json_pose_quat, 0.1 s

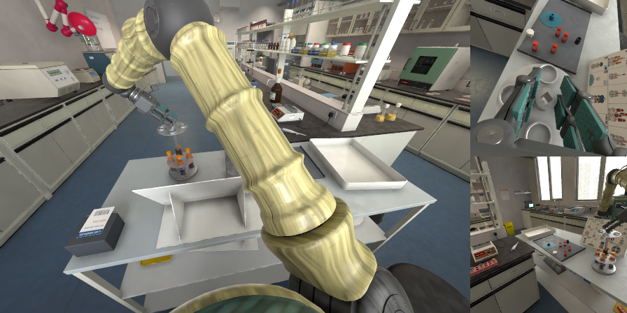R 846 -230 320, -29 -63 -72, -91 41 0, 29. Base. Head -37 36. Camera 120 -53 608, 65 -49 -59, -60 -80 0
{"arm": {"position": [0.846, -0.230, 0.320], "rotation": [0.313, 0.503, -0.780, 0.202], "gripper": 0.029}, "base": [0.000, 0.000, 0.000], "head": [-0.646, 0.627]}

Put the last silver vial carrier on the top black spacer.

{"arm": {"position": [0.846, -0.230, 0.309], "gripper": 0.018}}
